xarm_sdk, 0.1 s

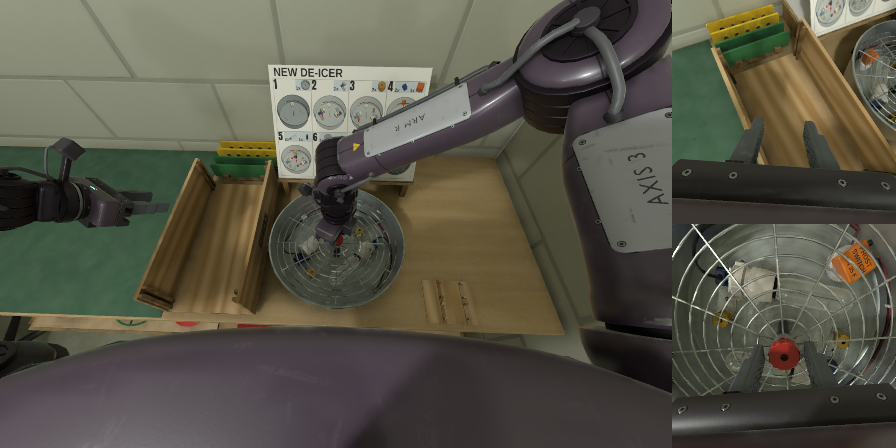R 425 11 105, 0 0 -100, 88 -48 0, 43. L 425 405 251, 56 -32 -77, -50 -87 0, 43. Base. Camera 123 5 687, 51 1 -86, 3 -100 0
right.set_servo_cartesian([424.7, 11.5, 105.3, 179.8, 0.0, 61.4])
right.set_gripper_position(335)
left.set_servo_cartesian([425.1, 405.1, 250.5, -179.9, -39.9, -30.2])
left.set_gripper_position(335)
base.move(0.0, 0.0, 0.0)

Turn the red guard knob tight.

right.set_servo_cartesian([424.8, 11.4, 104.4, 179.8, 0.1, 88.0])
right.set_gripper_position(339)
left.set_servo_cartesian([425.2, 405.2, 250.1, -179.9, -39.9, -30.2])
base.move(-0.1, -0.1, 0.0)
